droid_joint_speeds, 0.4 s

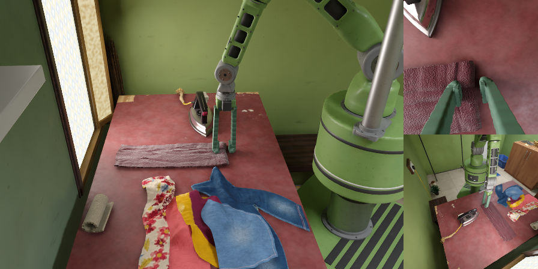R joints -31 44 117 0 19 75, 485 247 806, 1 1 -100, -71 -71 -1, 36. Torso joints 20. Camera -276 1202 1638, 57 -62 -54, -74 -67 -1

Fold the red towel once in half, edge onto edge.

[0.00, 0.01, -0.01, -0.01, 0.02, 0.03, 1.00, 0.000]
